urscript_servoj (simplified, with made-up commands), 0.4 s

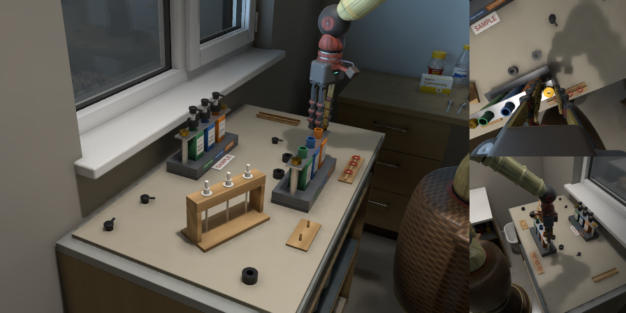R joints -14 -3 28 109 0 47 13, 467 109 158, 0 0 -100, 1 -100 0, 30. Torso joints 167. Base. Camera -242 1075 655, 66 -59 -47, -66 -75 3
servoj([-0.2410, -0.0602, 0.4832, 1.8994, 0.0041, 0.8149, 0.2323])
rq_move(198)
set_torso([0.167])
set_base([0.000, 0.000, 0.0000])

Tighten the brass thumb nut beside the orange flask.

servoj([-0.2458, -0.0642, 0.4847, 1.9030, 0.0007, 0.8160, -0.1730])
set_base([0.000, 0.000, -0.0001])
